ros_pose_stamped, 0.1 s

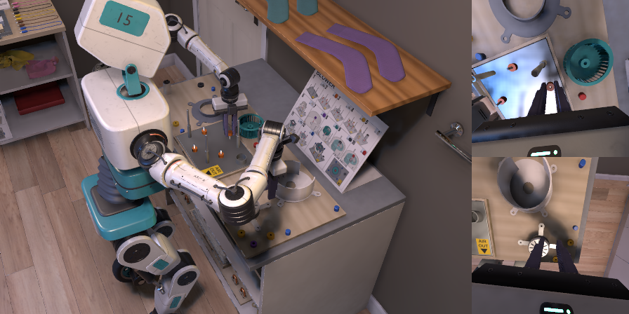R 380 -330 946, 0 0 -100, -8 -100 0, 31. L 448 83 862, 0 0 -100, 98 -21 0, 19. Base. Camera -227 -1247 2142, 34 64 -69, 89 -46 0
right_pose: {position: {x: 0.3805, y: -0.3296, z: 0.9456}, orientation: {x: -0.999, y: 0.041, z: -0.001, w: 0.001}}
right_gripper: {position: 0.0312}
left_pose: {position: {x: 0.4478, y: 0.0829, z: 0.8622}, orientation: {x: -0.777, y: -0.629, z: -0.001, w: 0.000}}
left_gripper: {position: 0.0193}
base: {forward: 0.0000, left: 0.0000, turn_left: 0.000}

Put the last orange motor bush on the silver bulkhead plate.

right_pose: {position: {x: 0.3805, y: -0.3293, z: 0.9455}, orientation: {x: -0.999, y: 0.041, z: 0.000, w: 0.001}}
left_pose: {position: {x: 0.4478, y: 0.0829, z: 0.8572}, orientation: {x: -0.777, y: -0.629, z: -0.001, w: 0.000}}
left_gripper: {position: 0.0000}
base: {forward: -0.0002, left: 0.0000, turn_left: 0.000}
